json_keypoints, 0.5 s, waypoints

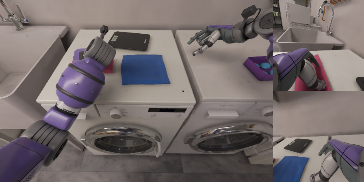R 659 -202 101, -3 69 -72, 100 2 -2, 43, tips 15 7 124, 15 87 125, 6 44 74, -10 41 66. L 651 232 33, 68 0 -73, 0 -100 0, 35, tips 15 -13 124, 15 -81 125, 6 -44 75, -10 -40 66. Camera 182 4 387, 63 3 -77, 5 -100 0
{"right": {"points": [662.8, -285.0, 187.7, 627.4, -202.5, 102.0, 690.8, -201.1, 100.7], "thumb": [15.0, 6.8, 124.1], "index": [15.3, 86.6, 125.2], "middle": [6.1, 43.9, 74.3], "ring": [-10.2, 40.6, 65.8]}, "left": {"points": [568.8, 232.3, 120.9, 650.6, 205.1, 33.1, 650.6, 259.6, 33.1], "thumb": [14.6, -12.7, 124.3], "index": [14.8, -80.9, 125.2], "middle": [6.1, -43.6, 74.7], "ring": [-9.8, -40.2, 66.5]}}

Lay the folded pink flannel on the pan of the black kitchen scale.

{"right": {"points": [662.8, -284.8, 187.7, 627.2, -202.2, 102.0, 691.1, -200.8, 100.6], "thumb": [15.0, 6.9, 124.1], "index": [15.3, 87.4, 125.1], "middle": [6.1, 43.9, 74.5], "ring": [-10.3, 40.4, 65.7]}, "left": {"points": [580.4, 243.2, 122.4, 662.4, 215.6, 34.8, 662.4, 270.7, 34.7], "thumb": [14.7, -12.3, 124.3], "index": [14.7, -81.4, 125.1], "middle": [6.1, -42.8, 74.2], "ring": [-9.9, -40.2, 66.8]}}
